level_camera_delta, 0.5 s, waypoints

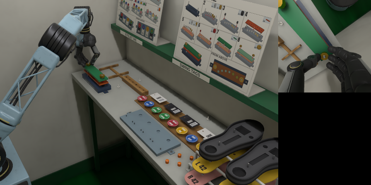R -302 682 1519, 1 100 0, -99 1 13, 21, tips 0 -24 176, 30 17 177, 0 21 178, -30 17 177. Base. Camera 783, 0 51 86, 100 1 0

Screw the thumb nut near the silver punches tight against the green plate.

R499500500501607500485t500509498i500500500m500494499r500500500 B500500500
